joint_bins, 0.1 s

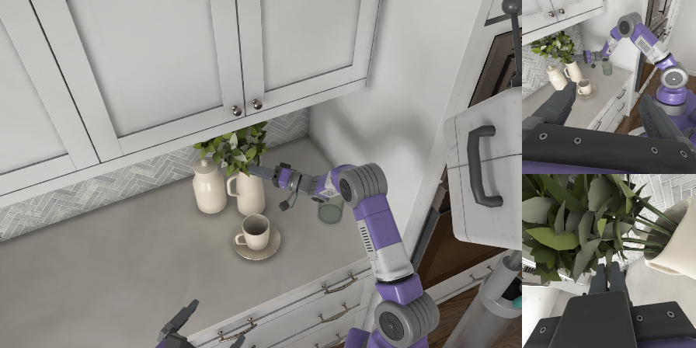R joints 34 35 -21 96 -55 -74 88, 552 -521 279, 99 3 10, 10 -48 -87, 9. L joints 9 8 11 84 47 95 71, 378 85 537, -13 -92 -36, -94 23 -25, 94. Torso joints 334. Camera 151 367 1304, 26 -63 -73, -94 -35 -4

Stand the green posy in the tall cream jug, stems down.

131 132 130 127 130 121 125 0 128 128 128 128 128 128 128 255 128
